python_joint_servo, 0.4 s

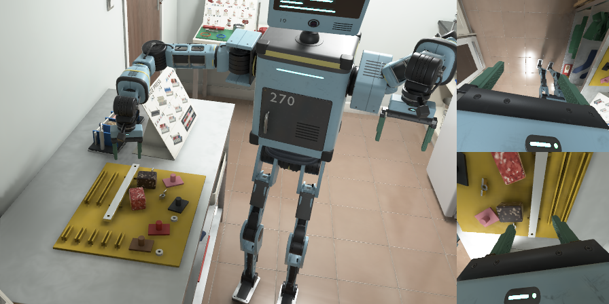R joints 87 79 -94 91 -93 77 -18, 388 -544 154, -1 -2 -100, 51 -86 1, 74. L joints -26 144 38 74 133 -93 19, 479 354 506, 0 0 -100, 0 -100 0, 110. Torso joints 516. Base. Camera 1676 225 1130, -81 -24 -54, -33 94 7
right.servo_j([1.525, 1.386, -1.643, 1.591, -1.623, 1.338, -0.320])
right.gripper.move(0.074)
left.servo_j([-0.456, 2.519, 0.662, 1.290, 2.329, -1.621, 0.325])
left.gripper.move(0.110)
torso.move(0.516)
base.move(0.000, 0.000, 0.000)

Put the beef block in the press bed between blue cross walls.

right.servo_j([1.495, 1.141, -1.703, 1.444, -1.631, 1.253, -0.296])
left.servo_j([-0.460, 2.519, 0.661, 1.289, 2.330, -1.620, 0.324])
